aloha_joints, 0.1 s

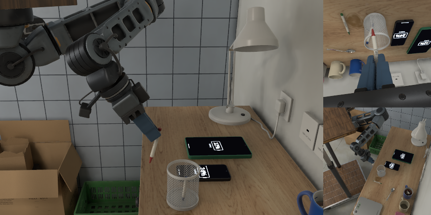R joints 20 111 89 140 104 95 54, 437 -403 202, 46 -33 -83, 58 81 0, 7. Torso joints 247. Camera -7 -845 521, 68 63 -38, 68 -73 0
[0.356, 1.931, 1.549, 2.444, 1.812, 1.654, 0.951, 0.07, 0.247]

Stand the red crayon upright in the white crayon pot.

[0.342, 1.929, 1.563, 2.427, 1.844, 1.643, 0.976, 0.00, 0.247]
